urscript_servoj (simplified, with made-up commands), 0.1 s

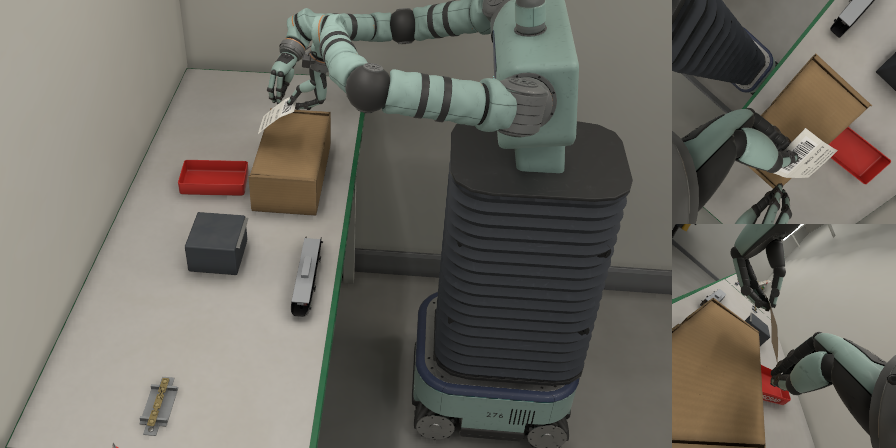R joints 62 38 -34 75 113 -63 -24, 618 -64 166, 14 39 -91, 35 84 42, 0, tips 12 34 104, 18 42 105, 4 41 105. L joints 104 37 -82 90 113 -95 -76, 565 27 212, 81 -1 -59, 59 0 81, 0, tips 13 -33 104, 17 -42 105, 4 -42 105. Torso joints 232. Base. Camera 280 1711 1270, 8 -76 -64, -99 -11 0
right: servoj([1.0791, 0.6568, -0.5996, 1.3073, 1.9700, -1.0992, -0.4250])
right: rq_move(255)
right: set_thumb([0.012, 0.034, 0.104])
right: set_index([0.018, 0.042, 0.105])
right: set_middle([0.004, 0.041, 0.105])
left: servoj([1.8159, 0.6424, -1.4233, 1.5626, 1.9765, -1.6589, -1.3236])
left: rq_move(255)
left: set_thumb([0.013, -0.033, 0.104])
left: set_index([0.017, -0.042, 0.105])
left: set_middle([0.004, -0.042, 0.105])
set_torso([0.232])
set_base([0.000, 0.000, 0.0000])

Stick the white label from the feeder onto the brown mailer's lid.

right: set_thumb([0.012, 0.037, 0.103])
right: set_index([0.017, 0.039, 0.104])
right: set_middle([0.004, 0.040, 0.105])
left: servoj([1.8008, 0.6417, -1.4306, 1.5826, 1.9526, -1.6454, -1.3086])
left: set_thumb([0.014, -0.043, 0.101])
left: set_index([0.017, -0.036, 0.103])
left: set_middle([0.004, -0.039, 0.104])
set_base([0.000, 0.000, -0.0001])
